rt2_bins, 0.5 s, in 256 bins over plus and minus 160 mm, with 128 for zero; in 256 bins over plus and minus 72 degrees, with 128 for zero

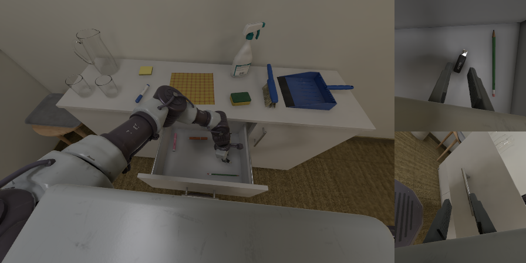R 124 -50 96, 62 71 -33, 47 0 88, 41. L 414 -127 30, -10 -25 -96, -95 32 1, 34. Camera 121 4 779, 52 5 -85, 10 -100 0

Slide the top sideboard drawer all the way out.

0 128 128 128 128 128 128 156 127 125 124 128 128 126 173
